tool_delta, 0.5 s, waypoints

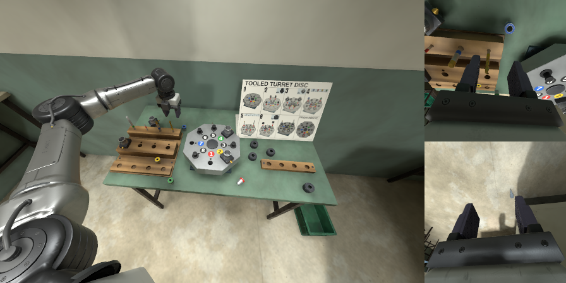R 419 366 -212, 0 100 0, 100 0 -3, 61. L -196 480 529, 0 100 0, 98 0 -17, 48. Base. Head 40 54. Camera 629, 0 80 59, 100 0 0

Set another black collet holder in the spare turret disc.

R500500500 L516354545500501460500 B500500500 E500500
